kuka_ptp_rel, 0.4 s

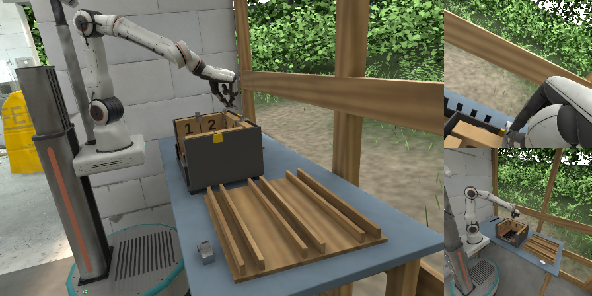R joints 34 -1 119 48 40 -78, 588 -178 275, 21 17 -96, 98 -10 20, 0, tips 22 57 176, 24 75 178, 9 64 89, -14 61 80, -31 59 72. Torso joints 470. Base. Camera 270 -1323 475, 21 92 -32, 96 -26 -11

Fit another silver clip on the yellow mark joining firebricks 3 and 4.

PTP_REL {A1 0.05, A2 0.08, A3 0.16, A4 0.29, A5 -0.10, A6 -0.34}
GRIP(0.4)
